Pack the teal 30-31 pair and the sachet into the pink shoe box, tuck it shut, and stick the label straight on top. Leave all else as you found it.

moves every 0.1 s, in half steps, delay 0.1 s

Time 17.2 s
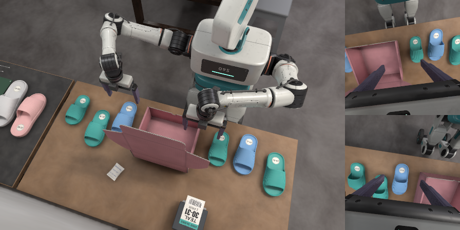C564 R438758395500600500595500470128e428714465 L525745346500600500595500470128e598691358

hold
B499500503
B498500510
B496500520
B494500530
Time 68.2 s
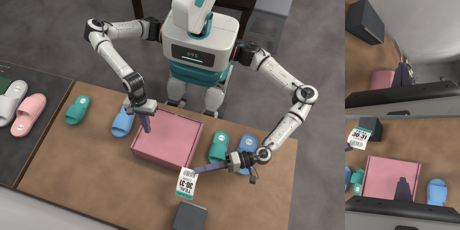C564 R468756352510594468407520530000e418694435 L516754310403519483481402499000e630730376

L455506612505502495500
L455508612505504495500
L453508612503504495500
L454508610504504493500
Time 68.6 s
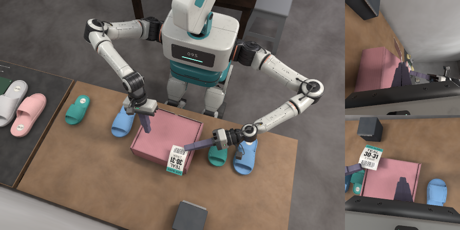C564 R468756352510594468407520530000e418694435 L506756335404523484477403495000e635726381

L456506608506504493500
L463506592
L473506571503502497500
L485502540
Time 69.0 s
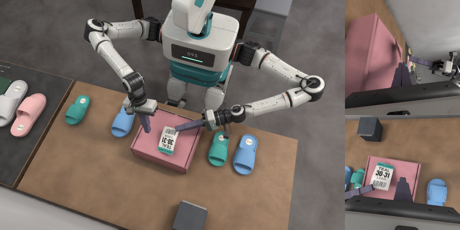C564 R468756352510594468407520530000e418694435 L497757356405527486474404493000e633719381

L494500515
hold
hold
R526510482 L504522509
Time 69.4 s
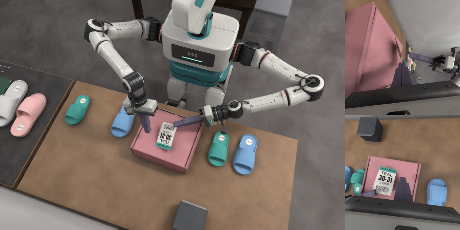C564 R468756352510594468407520530000e418694435 L496757359405528487473404492000e631717380

R553518465 L507542520
R568526454 L508546517
R568528456 L505536512
R555536463 L502520507
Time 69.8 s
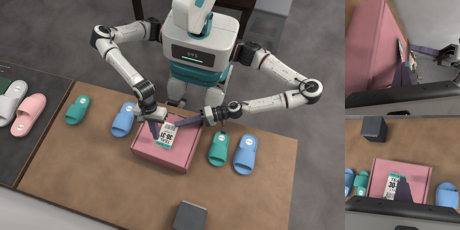C564 R479760344510594468407520530000e426695427 L497765362405528487473404492000e633723379

R540542475498498499500
R518540488
R505532495 L500500500500498500513
R500518500 L500500500
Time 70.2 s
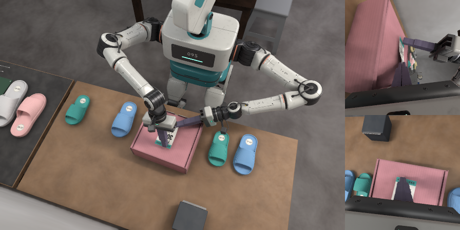C564 R486768339510594468406520529000e433698420 L497767363405528487473404492000e633725379

R500506500
hold
hold
hold
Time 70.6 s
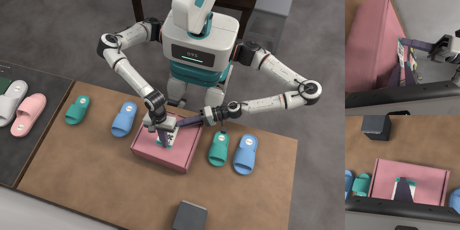C564 R486769340510594467406520529000e432699419 L497767363405528486473404492013e633725379

L513494520
L530486533500502500505
L554478515
L567472481501500498522
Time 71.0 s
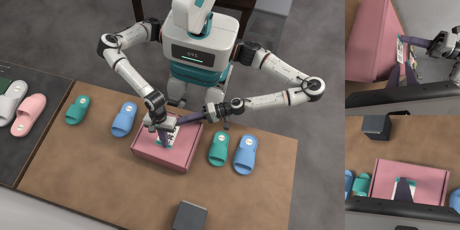C564 R487769340510594467406520529000e432699419 L502765367405528487473404492018e636724383

R498496499 L573466445
R498488501 L570464415500500500524e535506549
R509488527 L569466398e523528529
R521496560 L568468394500500500516e513532512
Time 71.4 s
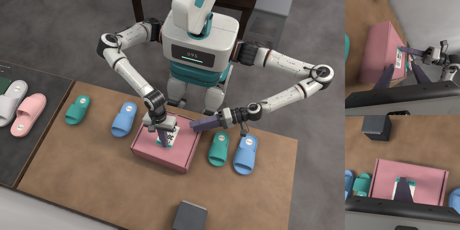C564 R487768340510594468406520529000e432699420 L517757354405528486473404492063e646722396

R519508553 L560472408e502522499
R507520520 L546480428e498512493
R499518502502500501500 L527488455e497504495
R500508500 Le499502498
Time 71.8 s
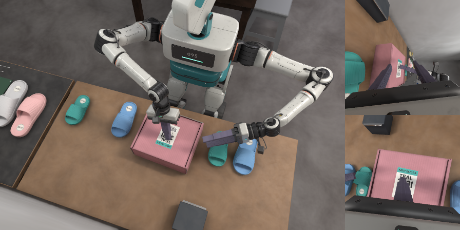C564 R490770348510594467406520529000e430696423 L529752336405528487473404492077e648727396

R500500500
R499490498
R489488472
R479492440
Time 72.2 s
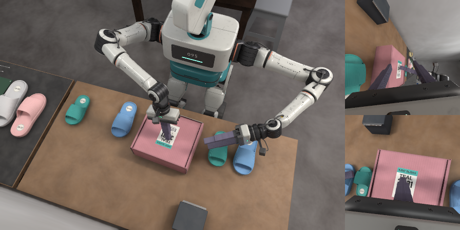C564 R489768348510594468406520529000e430696423 L529752335405528487473404492077e648727396

R481506449 L501500498
R493516480
R499512498
hold
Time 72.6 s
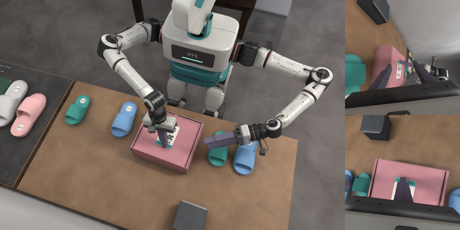C564 R486769340510594468406520529000e432699419 L529751335405528486473404492077e648727396

R500500500
R501490502
R511486528e498478516
R523486560
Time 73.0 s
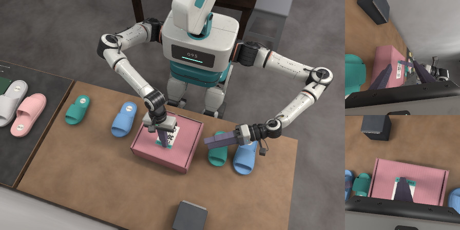C564 R487768340510594468406520529000e432699420 L529752335405528486473404492077e648727396

R529496578
R530510581
R520518555
R507520520
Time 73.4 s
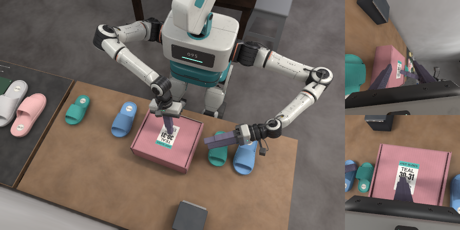C564 R493768356510594467406520529000e430693426 L529751335405528486473404492077e648727396

R501516502
R500508500
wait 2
R500476500
R496446501500500500521
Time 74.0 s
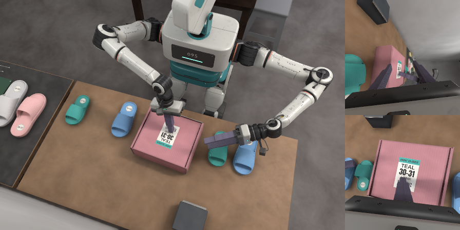C564 R493770357510594467406520529000e429693426 L529752335405528486473404492077e648727396

R476424506500500500500
R451420514500500500540
R428430520500500500540
R419440524500500500540e454494556
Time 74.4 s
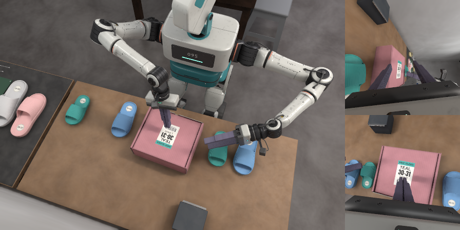C564 R488756359510594467406520529012e426689432 L529752335405528486473404492077e648727396

R415446525502500501540e456498556
R417448525502500501540e461504552
R426454520500500500529
R442464515
